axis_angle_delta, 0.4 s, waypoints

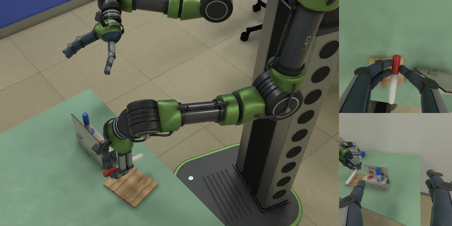R 498 -182 200, 75 55 -35, 60 -80 3, 126, tips 0 -75 145, 12 74 147, -12 74 147. L 529 145 88, 24 9 -97, 39 -92 1, 11, tips 0 14 144, 12 -14 146, -12 -14 146. Base. Camera 645 835 1047, -25 -63 -73, -93 37 0

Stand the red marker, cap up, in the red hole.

right position: 0.0 0.0 0.0; gripper: 12.6; thumb: 0.0 0.0 0.0; index: 0.0 -0.1 0.0
left position: -2.8 -2.1 7.0; rotation: 0.28 -0.87 -0.40 28.5; gripper: 0.0; thumb: 0.0 -1.3 -0.5; index: 0.0 1.2 -0.5; middle: 0.0 1.1 -0.4
base: 0.0 0.0 0.0
